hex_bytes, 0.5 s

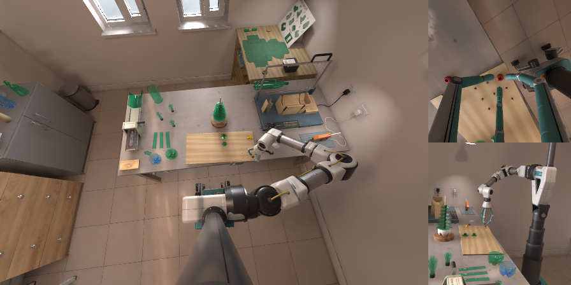R 311 1107 329, 0 100 0, -81 0 -58, 30, tips 0 -22 199, 18 10 199, -19 11 200. Base. Camera 1155, -1 93 37, 100 1 0

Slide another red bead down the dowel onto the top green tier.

7FF7FC8E3800800800D3E800800800800800800800800800800800800
